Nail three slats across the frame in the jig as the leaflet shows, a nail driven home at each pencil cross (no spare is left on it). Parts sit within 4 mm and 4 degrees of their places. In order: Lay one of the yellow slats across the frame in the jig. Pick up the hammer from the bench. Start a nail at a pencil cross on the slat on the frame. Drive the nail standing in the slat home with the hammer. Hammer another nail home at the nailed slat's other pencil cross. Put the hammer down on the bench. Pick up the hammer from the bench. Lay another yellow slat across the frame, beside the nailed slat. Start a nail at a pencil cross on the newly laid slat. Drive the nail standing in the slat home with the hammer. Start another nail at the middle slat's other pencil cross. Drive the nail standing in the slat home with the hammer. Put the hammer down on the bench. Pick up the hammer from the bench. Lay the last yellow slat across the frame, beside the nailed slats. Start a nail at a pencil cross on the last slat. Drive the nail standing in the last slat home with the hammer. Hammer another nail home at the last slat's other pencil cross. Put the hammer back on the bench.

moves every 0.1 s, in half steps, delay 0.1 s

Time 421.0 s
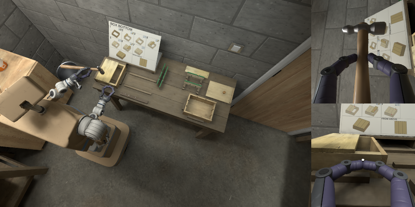C572 R400834401534500594594500466000t500493630i500506631e398816287 L376779407583487554509599510015t500515645i500483646e274817346

hold
R502496500
Rt500507495
hold
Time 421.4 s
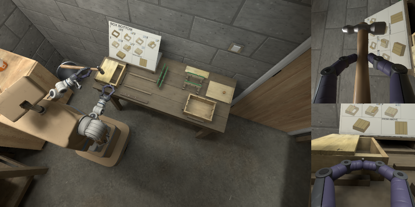C572 R400834402534500594594500466000t500493630i500506631e398816288 L376779407583487554509599510015t500515645i500483646e274817346

hold
hold
hold
R500498500
hold
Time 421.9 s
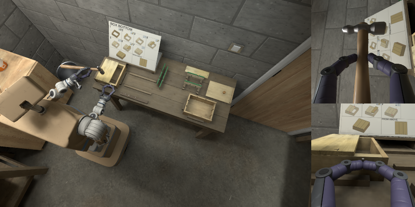C572 R400834402534500594594500466000t500493630i500506631e398816288 L376779407583487554509599510015t500515645i500483646e274817346

hold
R502498500
hold
R500496500t500506496
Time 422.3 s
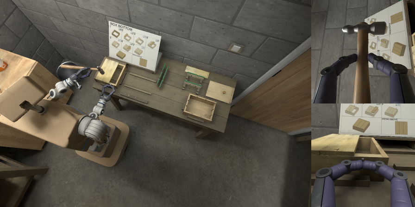C572 R401834402534500594594500466000t500493630i500505631e398816289 L376779407583487554509599510015t500515645i500483646e274817346

R500496500
Rt500504498i500493497
R500498500t500503498i500495497
R502498502
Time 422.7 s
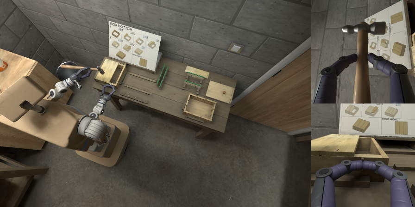C572 R401834402534500594594500466000t500493630i500505630e398816289 L376779407583487554509599510015t500515645i500483646e274817346

hold
R500498498
hold
hold
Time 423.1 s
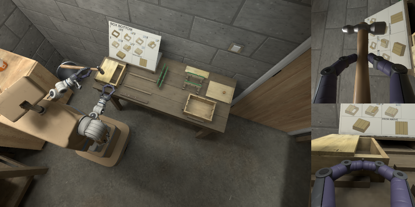C572 R401834403534500594594500466000t500494630i500505630e398816289 L376779407583487554509599510015t500515645i500483646e274817346

hold
hold
hold
R498492491
